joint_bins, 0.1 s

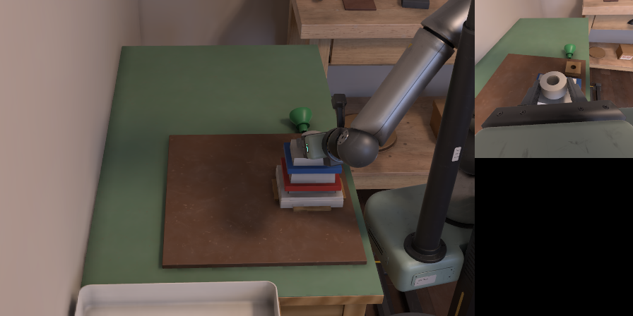R joints -93 6 12 134 -61 73 140, 150 335 976, 84 3 -53, 4 -100 -1, 53. Torso joints 425. Base. Camera -1019 840 1904, 76 -22 -61, -26 -96 2

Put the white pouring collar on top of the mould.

127 130 128 129 125 130 133 99 128 128 128 128
